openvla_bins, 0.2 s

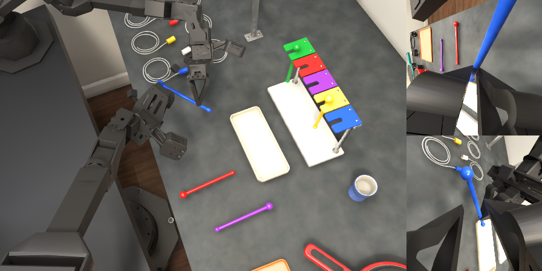R -81 -84 802, 40 -43 81, 47 -66 -59, 31. L -8 -85 844, 7 93 37, -3 -37 93, 7. Camera 831, -8 -43 -90

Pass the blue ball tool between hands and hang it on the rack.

134 123 137 128 128 127 118 128 128 128 128 128 128 0
